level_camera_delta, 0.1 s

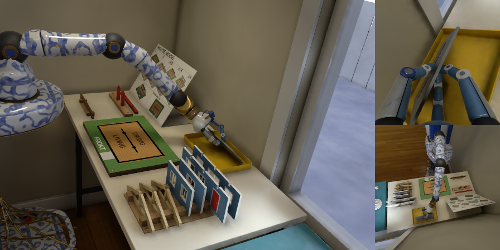R 228 725 1301, 78 58 -23, -62 69 -36, 6, tips 0 -14 147, 6 6 146, -8 6 145. Base. Camera 764, 6 46 89, 99 -13 0

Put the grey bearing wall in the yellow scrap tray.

R500500499499501500503t500498499i501501499m498501499 B500500500
